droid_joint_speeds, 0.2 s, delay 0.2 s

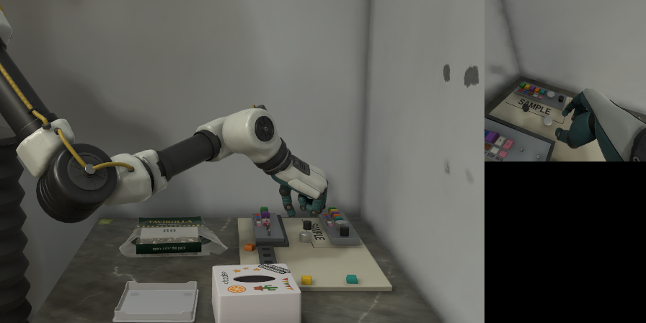R joints 13 34 92 20 -60 59, 546 -448 85, 32 30 -90, 68 -73 0, 14, tips 15 26 125, 15 67 126, 6 43 74, -10 40 66, -21 39 59. Torso joints 345. Camera -384 -1154 411, 72 67 -19, 68 -73 1

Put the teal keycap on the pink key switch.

[-0.50, 0.68, -0.18, 0.58, 0.67, 0.27, 0.85, 0.000, 0.000, 0.000, 0.000, 0.000, 0.000, 0.000, 0.000, 0.000, 0.000, 0.000, 0.000, 0.000, 0.000, 0.000, 0.000]
